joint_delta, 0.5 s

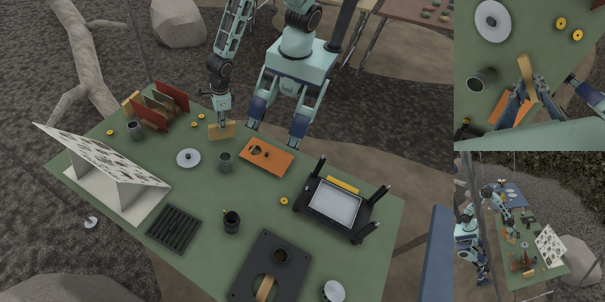R joints 15 36 1 115 0 29 30, 452 -109 109, 0 1 -100, -70 -72 0, 19. Torso joints 357. Base. Camera 1034 295 866, -51 -33 -80, -54 84 0

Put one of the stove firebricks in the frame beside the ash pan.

R364382519568491553593490 B500500500
